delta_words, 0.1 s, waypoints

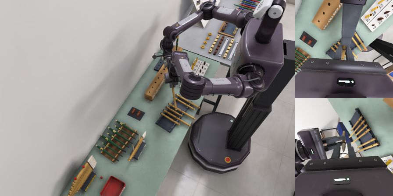R 120 1207 939, 13 53 -84, -12 85 51, 22. L 126 1229 893, -2 99 10, 99 0 16, 12. Base. Camera 2220, -2 84 55, 100 3 0

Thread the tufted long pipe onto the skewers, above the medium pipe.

R left 2 up 3 away 4 ccw 1 L down 1 near 1 tipaway 0 close 12 B500501500
